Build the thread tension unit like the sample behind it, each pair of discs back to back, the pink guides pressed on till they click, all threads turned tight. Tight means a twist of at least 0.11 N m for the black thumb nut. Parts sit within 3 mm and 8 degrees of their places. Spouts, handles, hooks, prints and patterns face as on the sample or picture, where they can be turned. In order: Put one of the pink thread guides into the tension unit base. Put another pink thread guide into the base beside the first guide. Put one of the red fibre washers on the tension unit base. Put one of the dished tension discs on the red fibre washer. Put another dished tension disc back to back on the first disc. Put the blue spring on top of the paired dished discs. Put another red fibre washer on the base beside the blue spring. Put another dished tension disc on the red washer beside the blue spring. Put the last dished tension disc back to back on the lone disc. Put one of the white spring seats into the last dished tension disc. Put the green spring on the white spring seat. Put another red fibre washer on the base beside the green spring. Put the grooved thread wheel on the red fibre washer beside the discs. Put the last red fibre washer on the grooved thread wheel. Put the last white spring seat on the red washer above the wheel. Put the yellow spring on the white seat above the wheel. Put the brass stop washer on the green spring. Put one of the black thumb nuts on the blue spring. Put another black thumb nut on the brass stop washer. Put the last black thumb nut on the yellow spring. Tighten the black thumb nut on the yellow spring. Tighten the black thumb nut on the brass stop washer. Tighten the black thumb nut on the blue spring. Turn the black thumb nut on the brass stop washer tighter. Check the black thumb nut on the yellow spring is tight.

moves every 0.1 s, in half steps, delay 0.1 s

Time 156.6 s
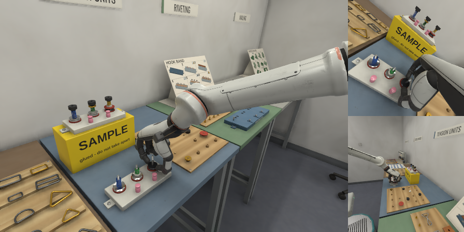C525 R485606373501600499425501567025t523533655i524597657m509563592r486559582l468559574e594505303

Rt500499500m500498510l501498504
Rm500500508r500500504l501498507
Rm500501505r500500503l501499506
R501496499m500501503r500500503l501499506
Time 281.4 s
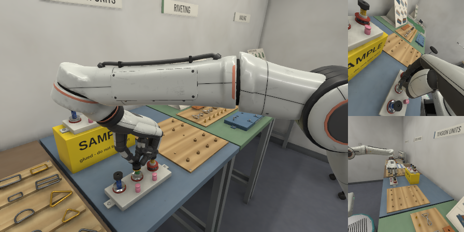C525 R473591361500600501566500575000t535562672i533578676m509584679r485561581l469559573e556521308

Rt488478505i501513501m500507499r500498506l501497509
Rt485476505i501509501m500507500r500500503
Rt486484503m500503501r500500503
Rt496498500r500500503l500500502
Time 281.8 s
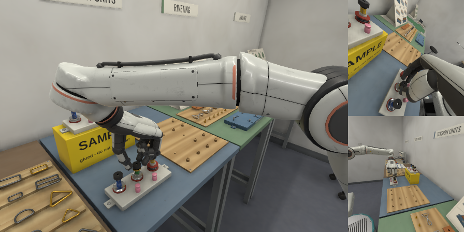C525 R473592360500600500566500575031t522539677i534591678m509592678r486559589l470555583e556521307

Rt501504499m500499500r500500503
R504488501500498500500t503506499r500499502
R504476501500494500500r500499502
R503472500500478500500t501502500
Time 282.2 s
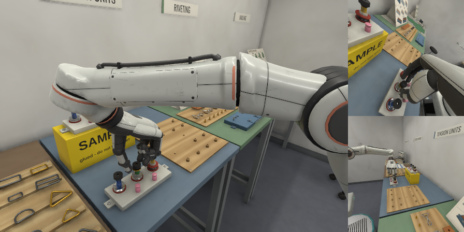C525 R474590360501600500565500576030t520541676i534591678m509592678r486558592l469555584e556520307

R501478501500460500500r500499501
R506480503499446501500
R509480508499436501500
R513484512501434501500
